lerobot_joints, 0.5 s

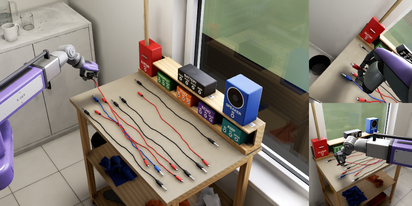R joints -49 88 84 -20 -56 37, 518 485 967, -1 3 -100, 95 32 0, 0, tips 17 38 104, 19 57 103, 7 33 70, -8 29 65, -17 31 57. Torso joints 683. Base. Camera 362 -1156 2053, 22 76 -61, 96 -28 0
{"j1.pos": -49.1, "j2.pos": 88.4, "j3.pos": 84.0, "j4.pos": -19.8, "j5.pos": -56.2, "j6.pos": 37.1, "grip.pos": 0, "thumb_x.pos": 17.1, "thumb_y.pos": 38.1, "thumb_z.pos": 103.7, "index_x.pos": 19.3, "index_y.pos": 56.5, "index_z.pos": 102.6, "middle_x.pos": 6.8, "middle_y.pos": 32.8, "middle_z.pos": 70.4, "ring_x.pos": -7.6, "ring_y.pos": 29.1, "ring_z.pos": 64.8, "little_x.pos": -16.8, "little_y.pos": 30.6, "little_z.pos": 57.2, "t1.pos": 682.6, "forward.pos": 0.0, "left.pos": 0.0, "turn_left.pos": 0.0}

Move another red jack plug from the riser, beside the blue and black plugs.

{"j1.pos": -53.0, "j2.pos": 78.3, "j3.pos": 65.0, "j4.pos": -24.2, "j5.pos": -48.1, "j6.pos": 45.4, "grip.pos": 0, "thumb_x.pos": 21.1, "thumb_y.pos": 62.1, "thumb_z.pos": 83.7, "index_x.pos": 24.0, "index_y.pos": 37.2, "index_z.pos": 85.4, "middle_x.pos": 6.7, "middle_y.pos": 32.8, "middle_z.pos": 70.6, "ring_x.pos": -7.9, "ring_y.pos": 29.3, "ring_z.pos": 63.4, "little_x.pos": -16.1, "little_y.pos": 30.6, "little_z.pos": 57.7, "t1.pos": 682.7, "forward.pos": 0.1, "left.pos": 0.1, "turn_left.pos": 0.0}
